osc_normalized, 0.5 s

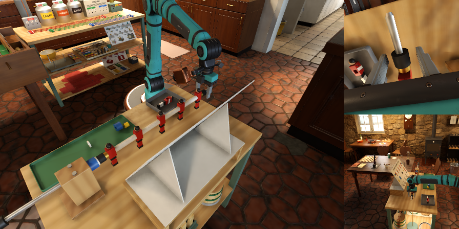R 615 313 125, 0 -1 -100, 70 71 0, 54. Base. Camera 1393 177 672, -75 -2 -66, -2 100 0

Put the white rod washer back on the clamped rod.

[0.018, -0.036, 0.275, 0.004, -0.003, 0.000, 0.02, 0.000, 0.000, 0.000]
